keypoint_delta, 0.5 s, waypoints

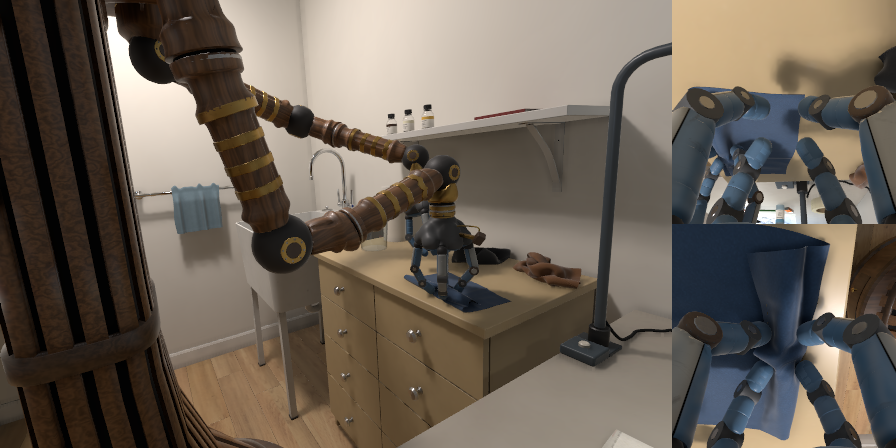R 244 325 795, 0 100 0, -95 0 32, 40, tips 0 -30 179, 30 0 178, 0 30 178, -29 0 178. L 277 275 975, 12 95 -28, 38 22 90, 44, tips 0 32 178, 32 0 179, 0 -31 179, -32 0 179. Base. Camera 494, -1 18 98, 100 7 0

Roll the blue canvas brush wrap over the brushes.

R494500496504499498496499502t500501499i500500500m500500500r500500499 L500500499501501506498500497t500500500i500499499m500500500r500500500 B501500500
